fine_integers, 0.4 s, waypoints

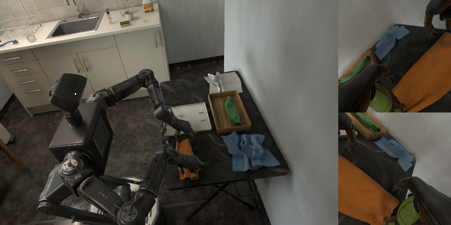R 510 -102 41, 0 0 -100, 99 17 0, 64, tips 15 7 124, 23 86 125, 6 86 125, -10 40 66, -21 39 60. L 492 100 39, 0 1 -100, -99 12 0, 60, tips 15 -9 124, 24 -84 125, 6 -85 125, -10 -40 66, -21 -39 60. Base. Camera 546 -771 1029, -10 74 -66, 99 0 -15
50952,-10213,4147,20221,24023,-43,6433,1531,681,12402,2342,8603,12545,631,8625,12501,-982,4044,6564,-2149,3894,5961,49193,10011,3935,-20824,23500,98,6029,1459,-912,12444,2361,-8425,12542,611,-8457,12509,-1022,-3998,6608,-2107,-3935,5969,0,0,0

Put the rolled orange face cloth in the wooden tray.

51105,-10277,1590,20232,24014,-47,6435,1538,685,12404,2332,8519,12523,627,8645,12504,-983,4046,6517,-2089,3929,5954,49230,9978,1618,-20833,23487,80,6004,1468,-958,12444,2358,-8397,12542,607,-8414,12504,-1028,-3984,6601,-2071,-3942,5981,0,1,1
